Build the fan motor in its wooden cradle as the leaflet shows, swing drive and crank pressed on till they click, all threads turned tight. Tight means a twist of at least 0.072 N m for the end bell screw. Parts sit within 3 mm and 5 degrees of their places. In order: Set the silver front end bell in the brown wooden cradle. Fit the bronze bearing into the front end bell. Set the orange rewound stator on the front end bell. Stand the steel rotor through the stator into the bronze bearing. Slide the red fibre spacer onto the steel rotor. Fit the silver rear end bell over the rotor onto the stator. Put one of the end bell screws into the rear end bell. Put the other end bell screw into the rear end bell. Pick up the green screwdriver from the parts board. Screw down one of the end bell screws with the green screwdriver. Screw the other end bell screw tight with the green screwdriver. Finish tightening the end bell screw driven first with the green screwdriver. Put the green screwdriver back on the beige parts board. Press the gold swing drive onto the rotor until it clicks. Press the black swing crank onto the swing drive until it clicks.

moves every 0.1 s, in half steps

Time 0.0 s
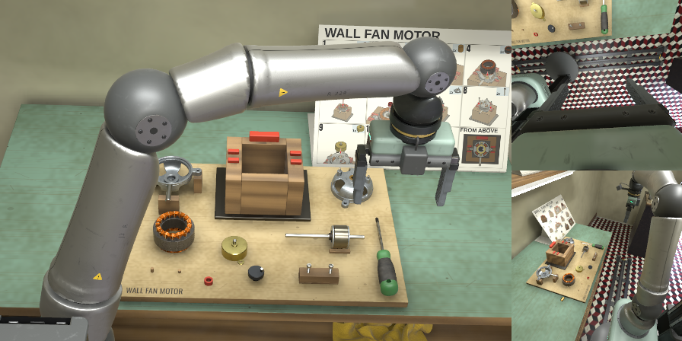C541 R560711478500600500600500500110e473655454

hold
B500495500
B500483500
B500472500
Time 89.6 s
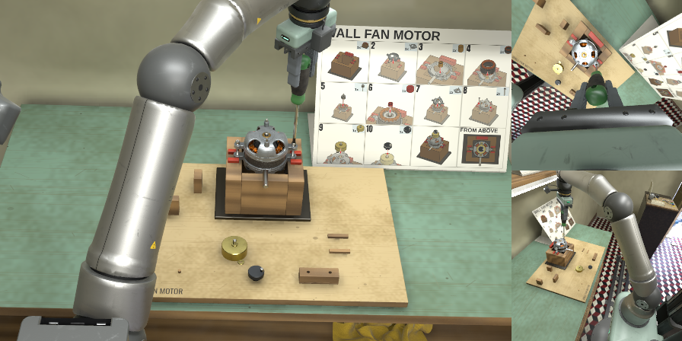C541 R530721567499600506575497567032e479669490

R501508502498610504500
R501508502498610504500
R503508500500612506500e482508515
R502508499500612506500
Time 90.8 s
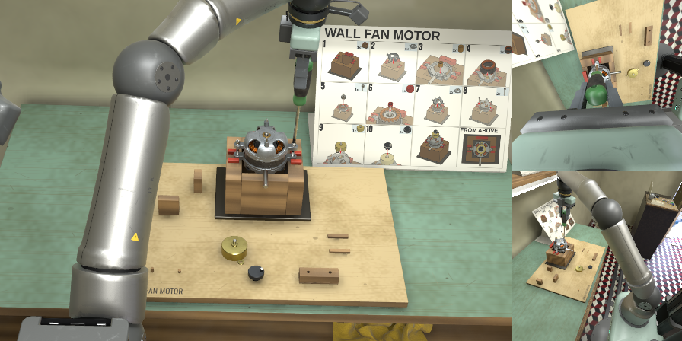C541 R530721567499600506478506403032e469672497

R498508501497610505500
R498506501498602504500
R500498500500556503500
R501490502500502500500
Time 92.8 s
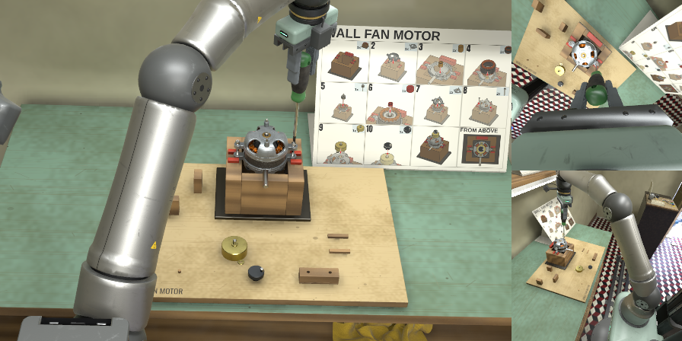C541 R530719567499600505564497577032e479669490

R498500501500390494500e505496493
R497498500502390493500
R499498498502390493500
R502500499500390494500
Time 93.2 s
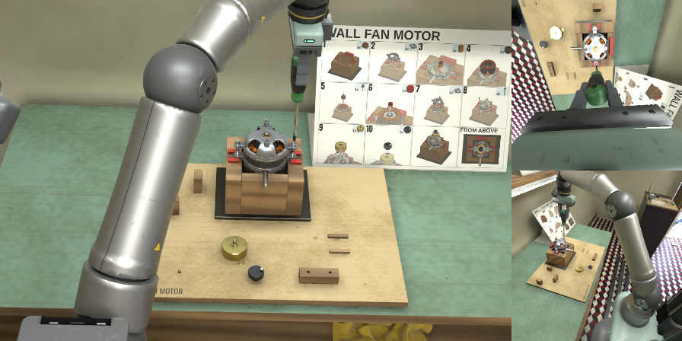C541 R530719567500600505485495599032e481668488

R500502500499390496500
R499502498500398494500
R499506498502438496500
R500510500
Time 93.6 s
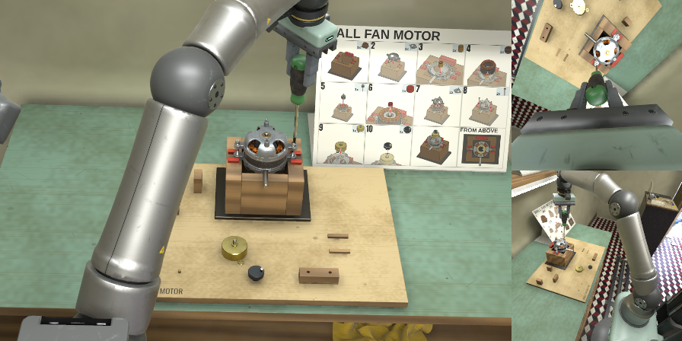C541 R529720567500600505432496573032e484668486

R500510503498502501500
R501508502500510500500
R500508500500508500500
hold
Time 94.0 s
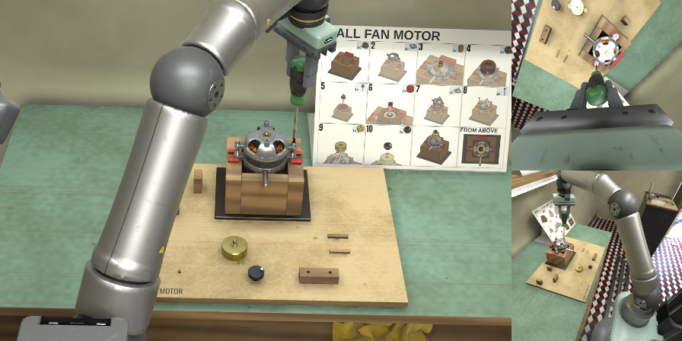C541 R529721567500600505435496576032e484668486

hold
R501508502500548503500
R501508502500596506500
R500508503500610506500
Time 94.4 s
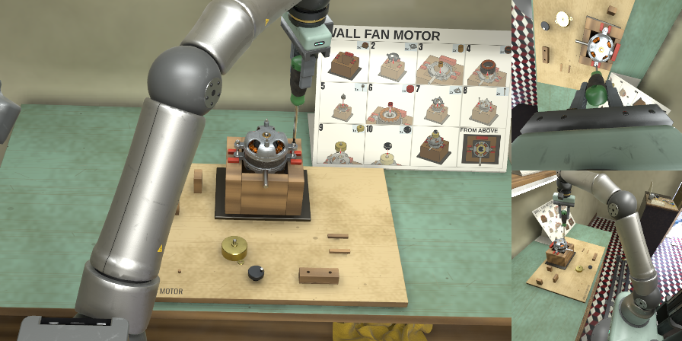C541 R529721567499600506475494597032e483668487

R500508503500612506500
R501508502500612506500e482506515
R501508502500612506500
R501508502500612506500
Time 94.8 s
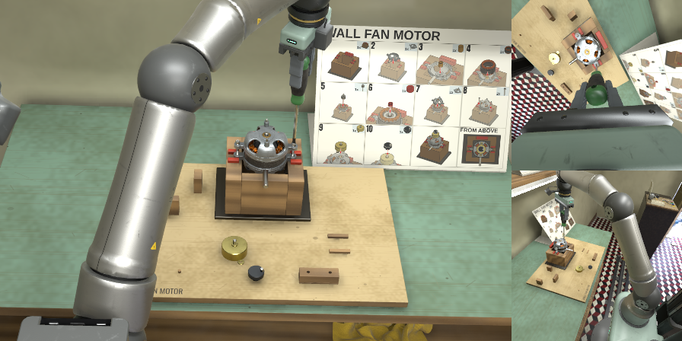C541 R529721567500600506556495583032e479669489

R501508502500612506500
R501508502498614507500
R501508502498614507500
R501508502500612506500
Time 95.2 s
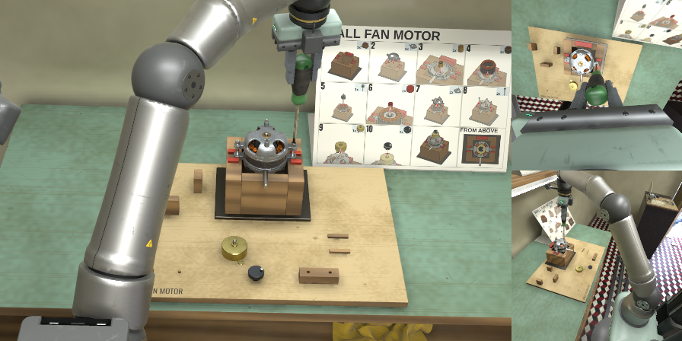C541 R530721567499600506599500513032e477670491

R500508500498612504500
R501508502500612506500
R501508502500612506500e480508517
R500508500500614506500e477508519
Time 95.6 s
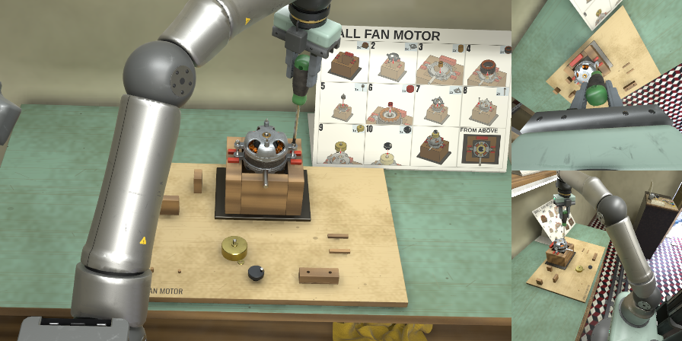C541 R530721567499600506582504443032e473671494

R498508501498614504500
R500508500500612506500
R501508502500612506500
R501508502500612506500
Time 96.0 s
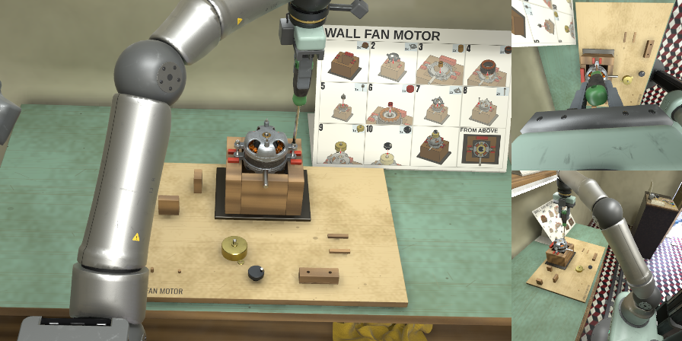C541 R530721567499600506501506400032e470672497

R500508503500612506500
R498508501500612506500
R498506501498604504500
R500498500500558503500
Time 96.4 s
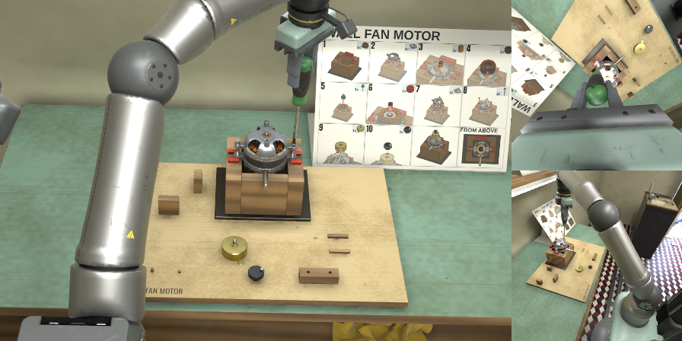C541 R529721567500600505431504427032e467674499

R501490502500504500500
R501490502500448497500e507500499
R500494500500408494500e508494494
R500498500500394494500
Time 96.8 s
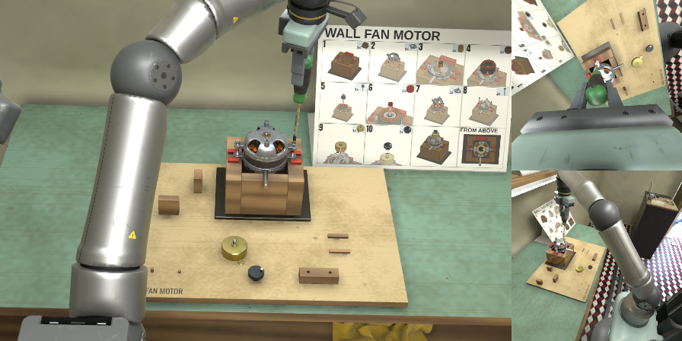C541 R530719567500600505472505404032e468674499

R502500499500392494500
R501500502500390494500
R500498500500390494500
R500500500500392494500
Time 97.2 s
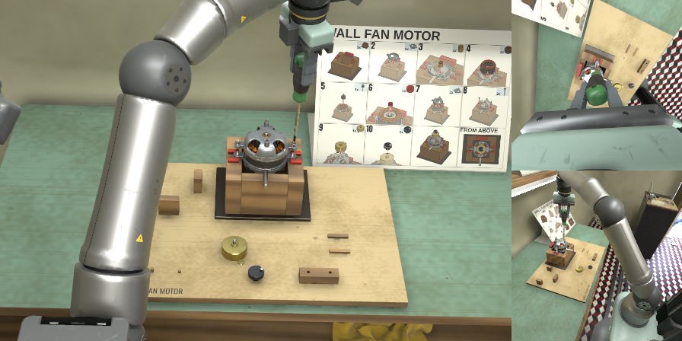C541 R530719567500600506553505415032e472672496

R500500500500392494500
R500500500500390494500
R500500500499390493500
R500500500499390493500e508498494
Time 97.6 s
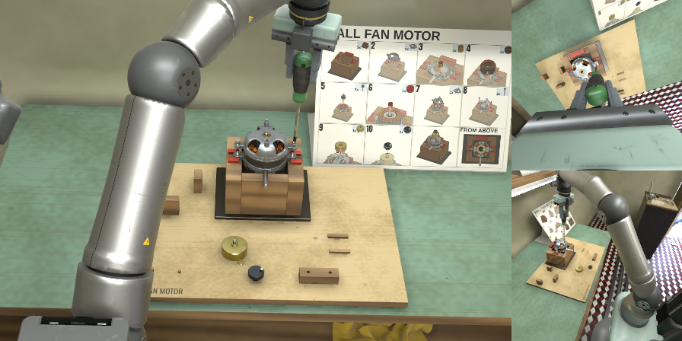C541 R530720567500600505596502472032e475670493

R498498501500390494500
R498498501500390494500
R500500500500390494500
R500500500500392494500
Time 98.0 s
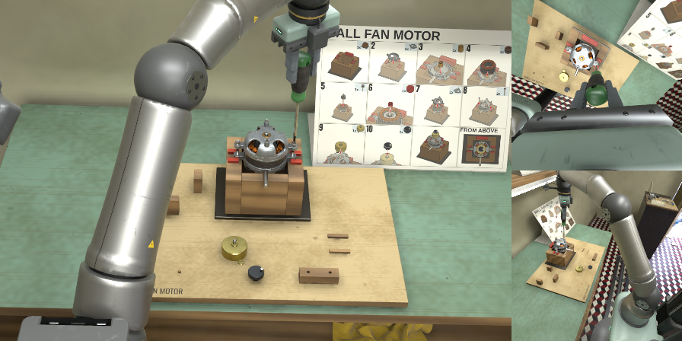C541 R530719567500600505584497554032e478670491

R500500500500392494500
R500500500500390494500
R500500500500390494500
R500500500500390494500
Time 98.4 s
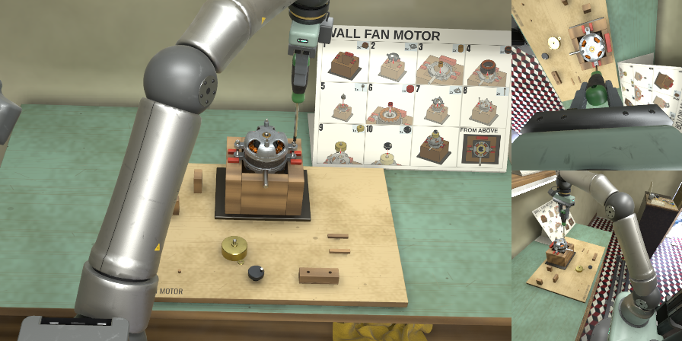C541 R530720567500600505506495600032e481669489

R499498498500390494500e508496494
R499500498500390494500
R499502498500398494500
R500506500500438497500
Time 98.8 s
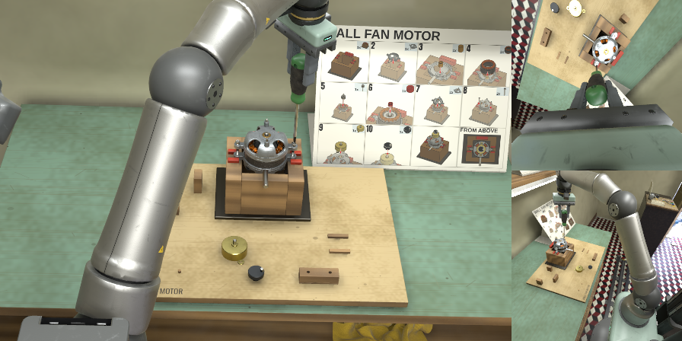C541 R529720567500600505439496579032e483668487

R500512500
R498512501500502500500
R500506500500510500500
hold
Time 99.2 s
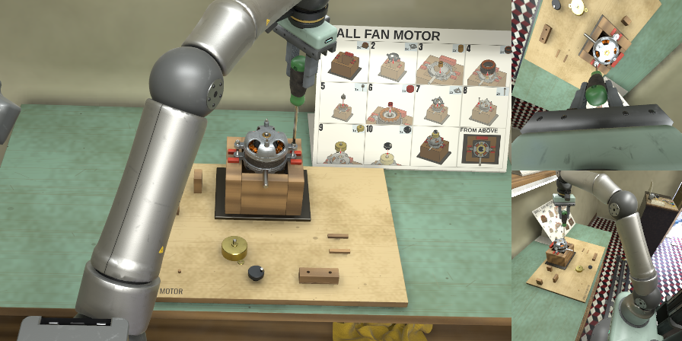C541 R529721567500600505434496575032e483668486

hold
R501508502500550503500
R501508502500596506500
R501508502500610506500
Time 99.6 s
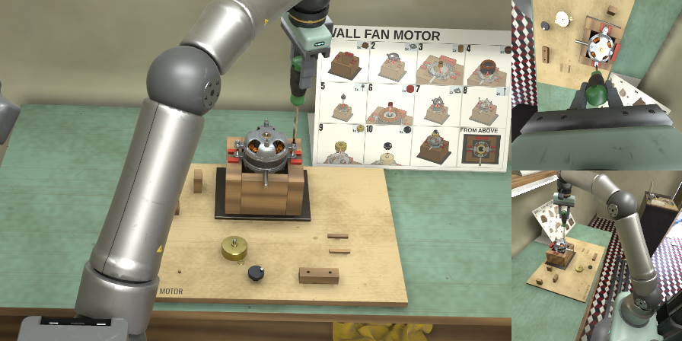C541 R529721567499600506465494594032e482668487

R500508503500612506500
R501508502498612507500
R501508502498612507500
R501508502500614506500e480506517
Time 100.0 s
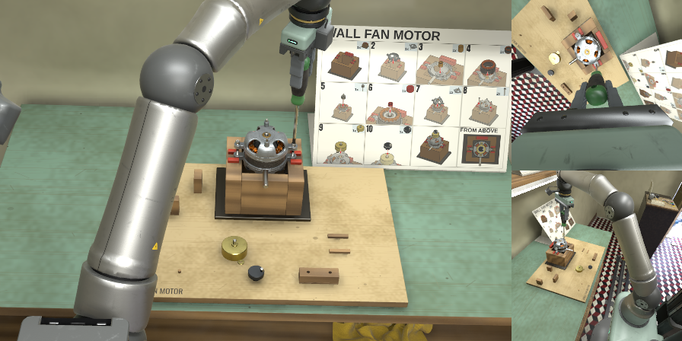C541 R530721567499600506556496583032e480669489

R500508503498612504500e479506518
R500508503497612505500
R501508502500614506500
R500508500500612506500
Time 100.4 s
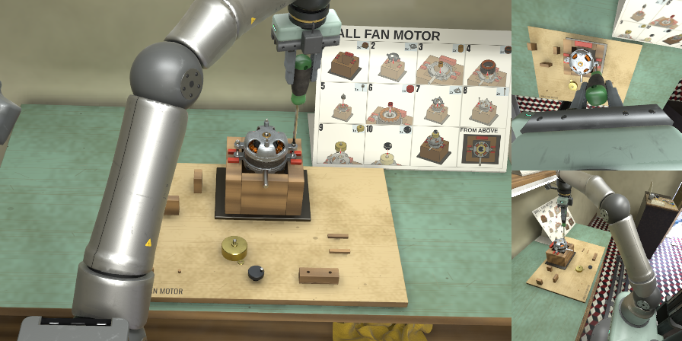C541 R530721567500600506599500513032e476670492

R501508502500612506500
R501508502500612506500
R501508502500614506500
R500508500500614506500
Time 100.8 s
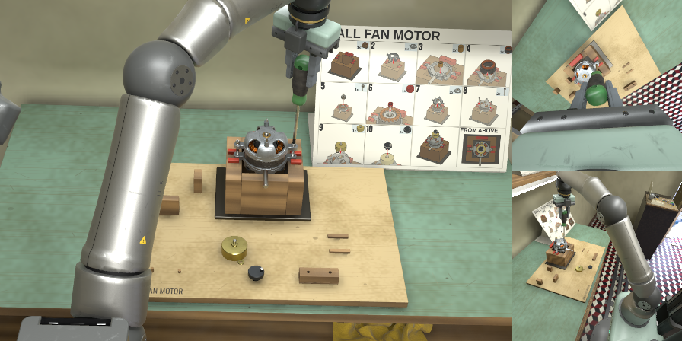C541 R530721567499600506575504434032e473671494

R500508500500612506500e480510517
R500508500500612506500e480512520
R500508503497612505500e481512518
R498508501497614505500e483510517
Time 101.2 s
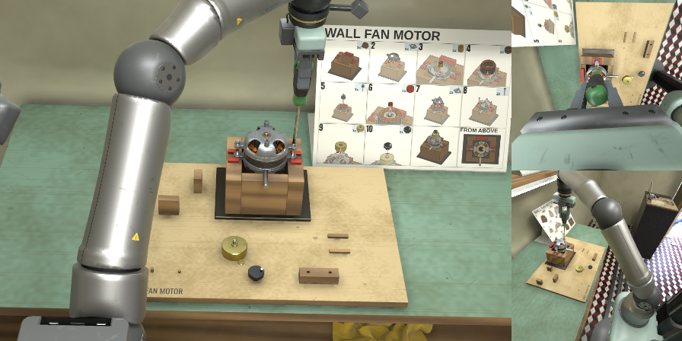C541 R530721567499600505501505400032e470672497

R500508500500614506500e484510516
R500508500500612506500e483512514
R498506501498604504500
R498498501498558501500
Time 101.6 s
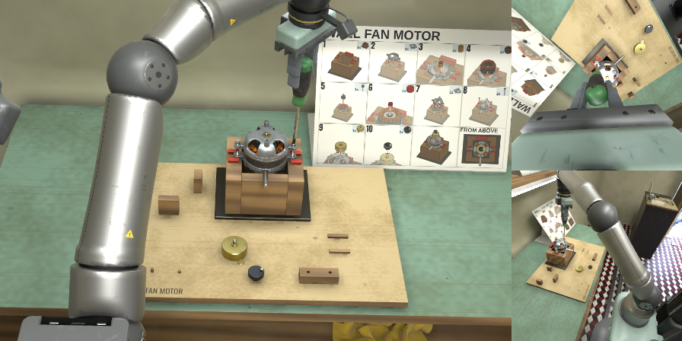C541 R530721567500600506435504424032e467675500

R500490500500502500500
R503488500500448497500
R501494502500410494500
R500500500500394494500
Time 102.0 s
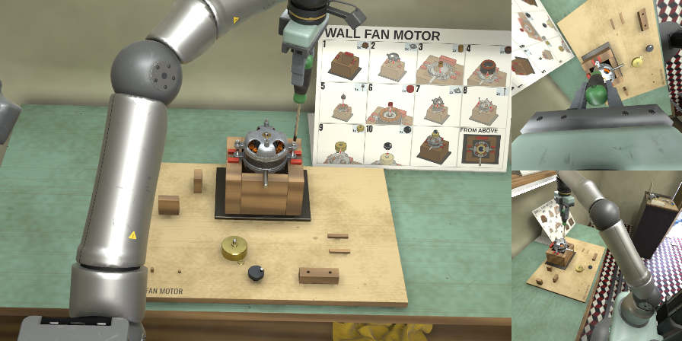C541 R530720567500600505471505404032e468674499

R500500500499392496500
R500498500500390494500
R500500500500390494500e509494492
R500500500500390494500
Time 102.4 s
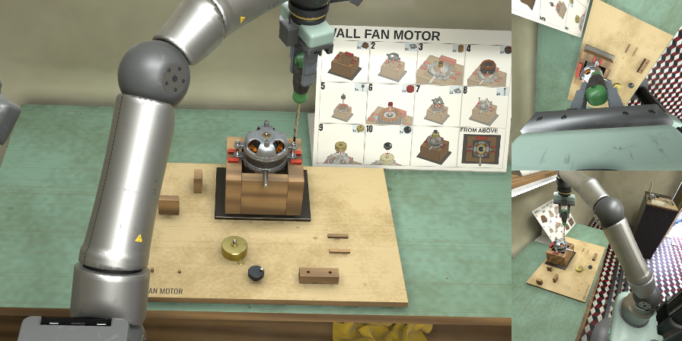C541 R530720567500600505543505410032e471672496

R500500503500390494500
R502498499500390494500
R500500500500390494500
R498500501500392494500
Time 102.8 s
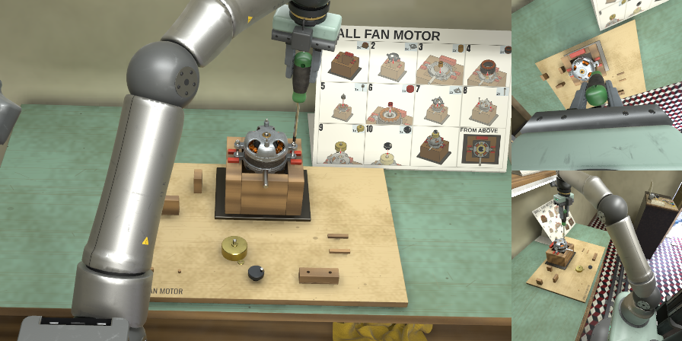C541 R530720567499600505599501483032e475670493

R500498500500392494500
R500498500500390494500
R498500501500390494500
R498500501500390494500
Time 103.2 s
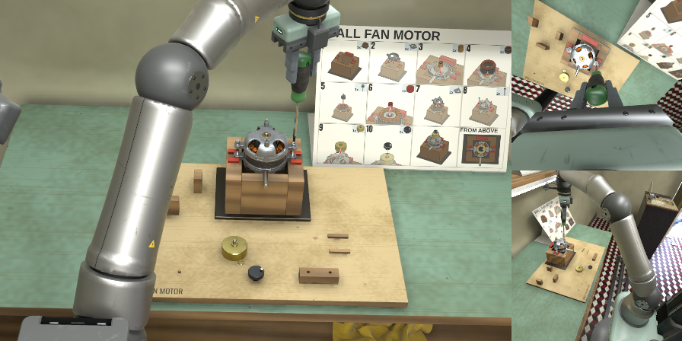C541 R529720567499600505578497562032e478669491

R500500500500390494500e508496494
R500500500500390494500
R499500498500390494500
R500500500500390494500
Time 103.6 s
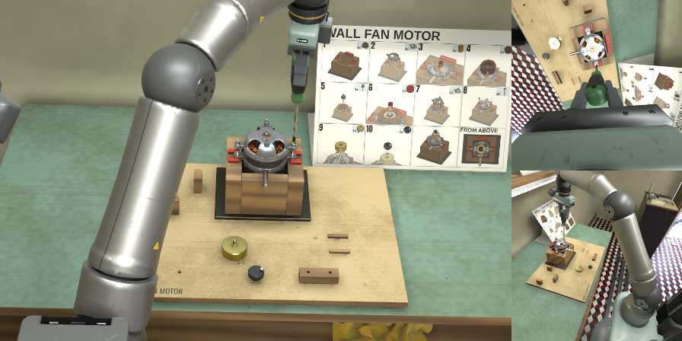C541 R530720567500600505505495600032e480669489

R500500500500390494500
R500500500500390494500
R499500498502398496500
R499506498502438499500
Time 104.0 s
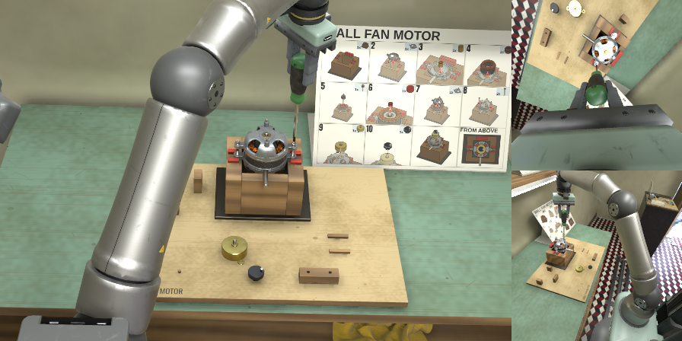C541 R529720567500600505439496579032e483668487

R500512500
R500510500500502500500
R500506500500510500500
hold
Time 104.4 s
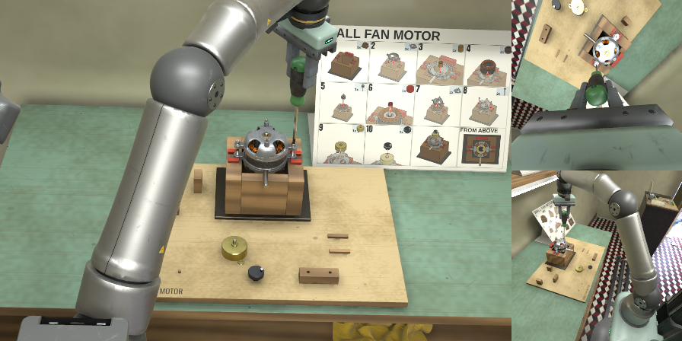C541 R529721567500600505435496576032e484668486

hold
R501508502500550503500
R501508502500596506500
R500508503498610504500e480506514
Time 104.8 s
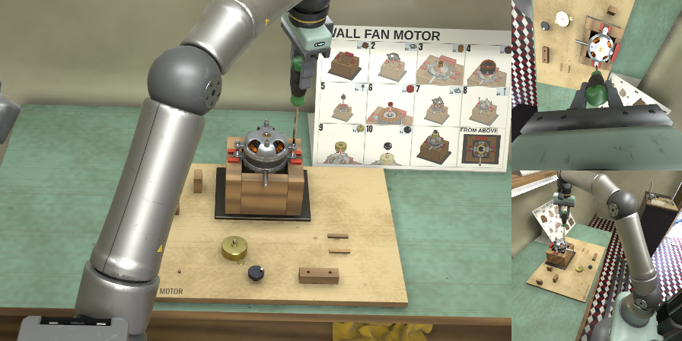C541 R530721567499600506475494597032e483668487

R500508503498612504500e479506515
R501508502500612506500e482504513
R503508500500612506500
R501508502500614506500
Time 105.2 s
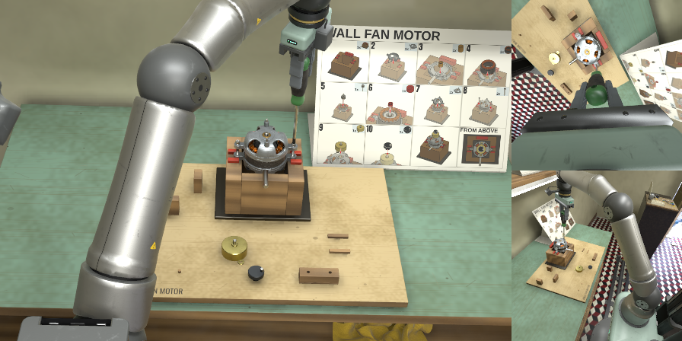C541 R529721567500600506556496583032e479669490

R501508502500614506500
R501508502500612506500
R501508502500612506500
R501508502500612506500
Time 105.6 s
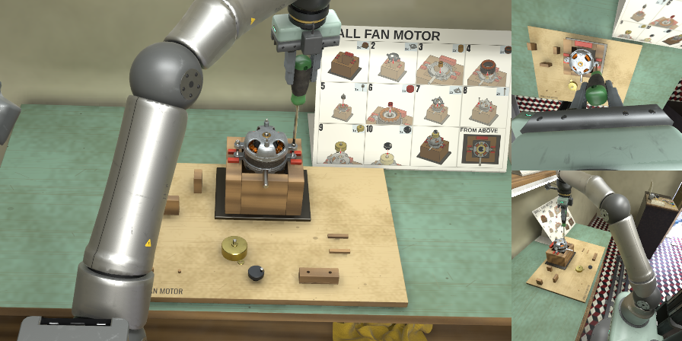C541 R530721567500600506599500513032e476670492

R501508502500612506500
R501508502498612507500
R501508502500614506500e481508518
R500508500498614504500e479508518
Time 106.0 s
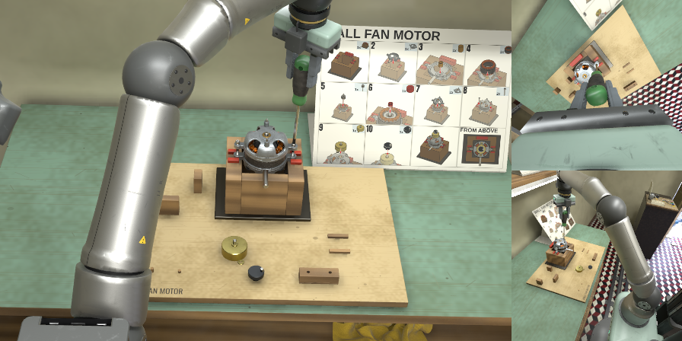C541 R530721567499600506575504434032e473671494

R498508501498612504500e482508515
R500508500500612506500e483508514
R500508500500612506500e484510516
R500508500500612506500e481510518
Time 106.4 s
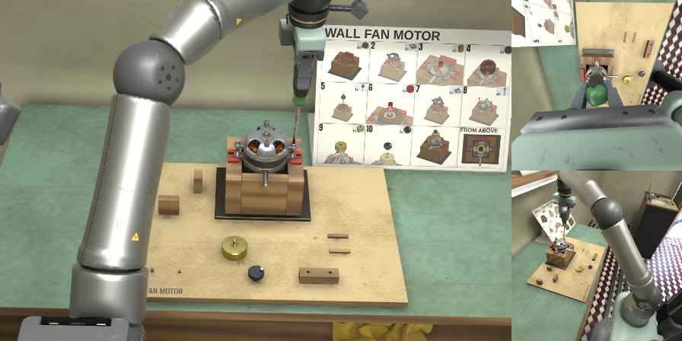C541 R530721567499600506501506400032e470673497

R500508500498612507500e484512519
R500508503497612505500
R498506501498604504500
R498498501498558501500
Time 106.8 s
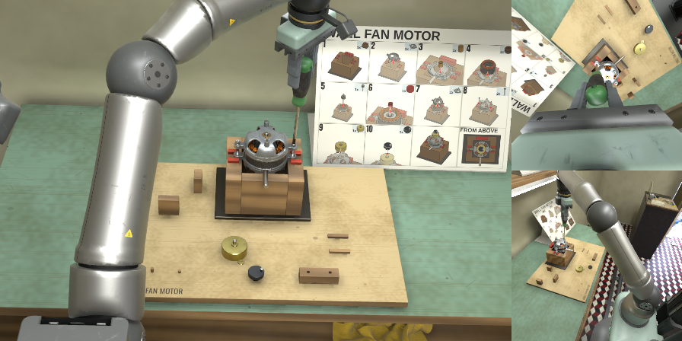C541 R530721567500600505435504424032e467675500

R500490500500504500500
R500490500500450497500
R500494500500408494500
R503498500500394494500
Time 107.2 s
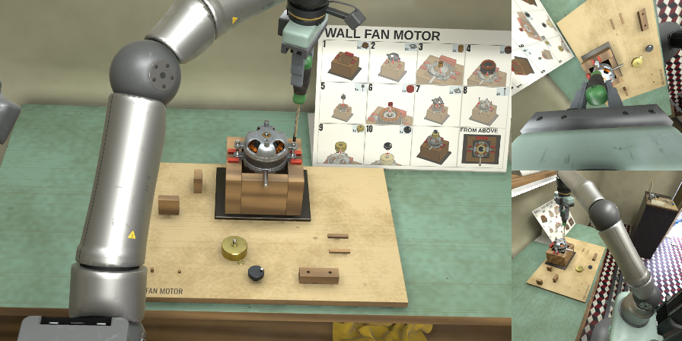C541 R530720567500600505472505404032e468674499

R503498500500392494500
R500498500500390494500
R498500501500390494500
R500500500500390494500e510496494
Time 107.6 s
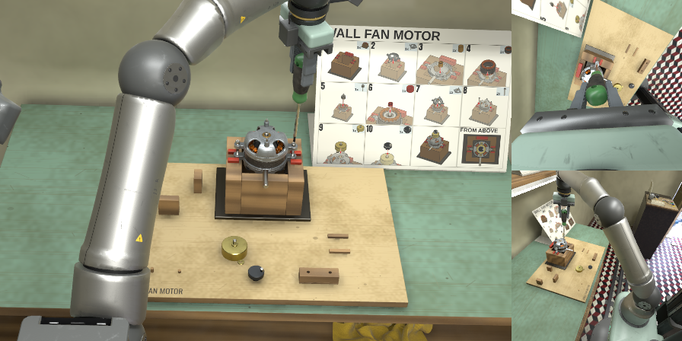C541 R530720567500600506553505415032e472672496

R500500500500390494500
R500500500500392494500
R500500500500392494500
R500500500499390493500
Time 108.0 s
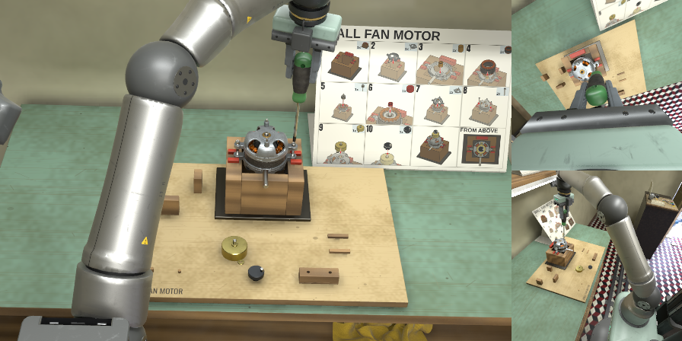C541 R530720567499600505596502472032e474670493

R500500500499390493500
R500498500500390494500
R500498500500390494500
R498500501500390494500
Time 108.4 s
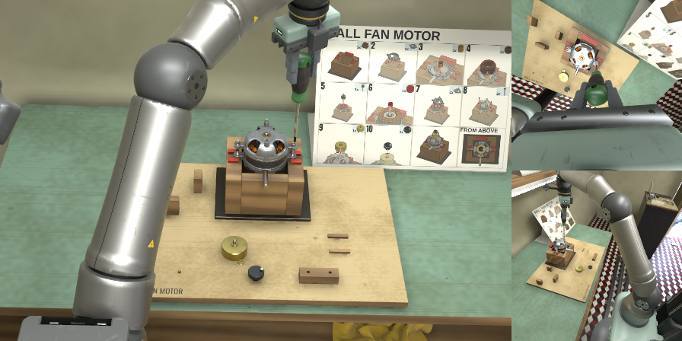C541 R530720567500600505584497554032e478669491

R498500501500392494500
R500500500500392494500e509498495
R500500500500390494500
R497500500500390494500
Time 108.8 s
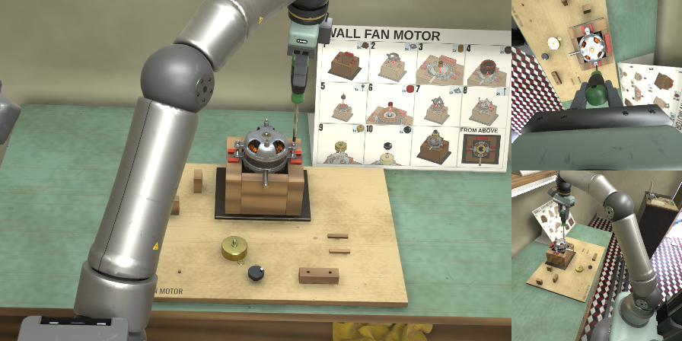C541 R529720568500600505506495600032e480669489

R500498497500390494500
R499500498500390494500
R500502500500398494500
R500506500500438497500
